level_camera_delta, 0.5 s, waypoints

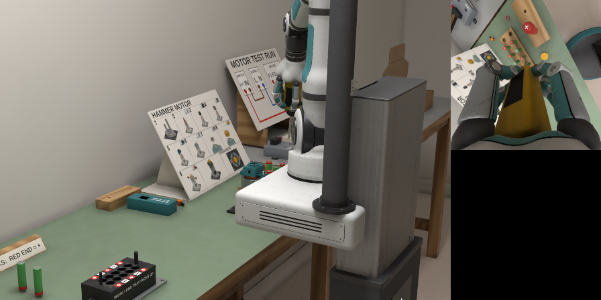R 198 435 2036, -1 94 33, -53 28 -80, 39, tips 0 -28 145, 25 -8 145, 15 23 145, -14 23 145, -25 -7 145. Base. Camera 1594, 0 27 96, 100 0 0

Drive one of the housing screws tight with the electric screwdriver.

R423519411468500499486t500543466i449514446m476455452r524455452l551515446 B500500500
